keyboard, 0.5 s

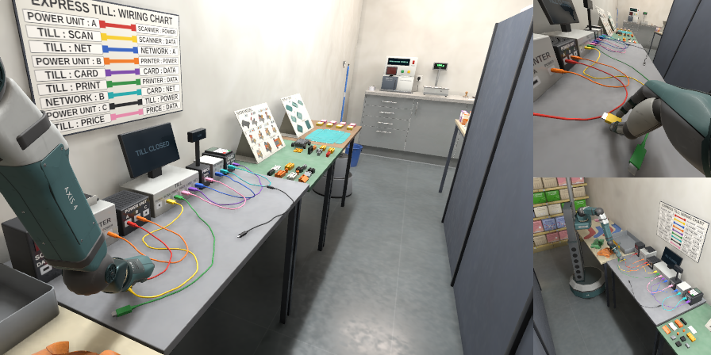R -294 516 617, -41 83 36, 66 0 75, 5, tips 15 32 125, 16 59 126, 6 45 63. Base. Camera 1343, 2 36 93, 100 -5 0

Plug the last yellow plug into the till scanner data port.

> a40 r16 s1 k1 q4 x5 index 0 1 0
